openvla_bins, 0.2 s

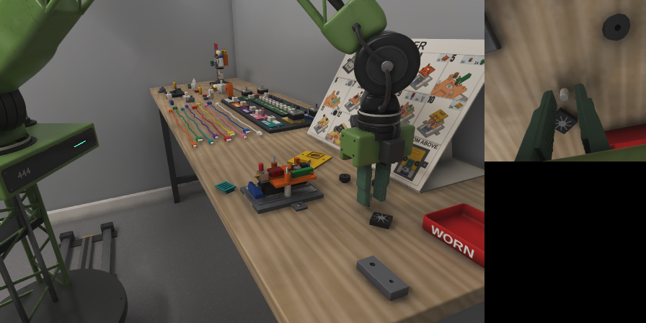R 230 73 582, 7 92 38, 94 -19 28, 24. Base. Camera 317, -7 -92 -38

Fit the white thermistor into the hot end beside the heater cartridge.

128 128 128 128 126 127 0 128 128 128
